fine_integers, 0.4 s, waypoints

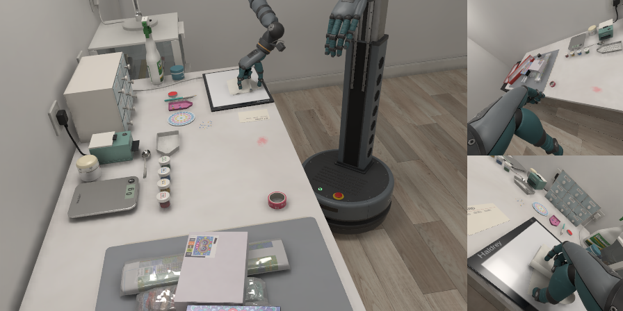R 329 -280 765, 6 -4 -100, 81 -58 7, 41, tips 14 9 125, 15 86 126, 6 44 72, -10 41 64, -21 39 58. L 478 150 1049, 0 0 -100, -100 0 0, 96, tips 15 12 123, 21 -106 124, 4 -106 125, -13 -107 122, -28 -104 102. Camera 1471 609 1459, -61 -54 -58, -61 78 -9
32916,-28044,76546,27393,14037,530,4051,1429,905,12452,1507,8559,12564,630,4353,7154,-1003,4056,6387,-2132,3919,5806,47781,14967,104904,22224,-22193,-27,9600,1508,1197,12309,2109,-10566,12423,399,-10620,12530,-1253,-10690,12154,-2814,-10437,10222

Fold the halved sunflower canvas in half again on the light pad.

32700,-27961,76319,27296,14076,559,3198,1549,1447,12458,1509,8086,12564,631,4351,6851,-1004,4106,6148,-2058,4016,5511,47792,14957,104898,22226,-22197,-48,9600,1508,1198,12309,2109,-10566,12423,399,-10620,12530,-1253,-10689,12154,-2814,-10437,10222
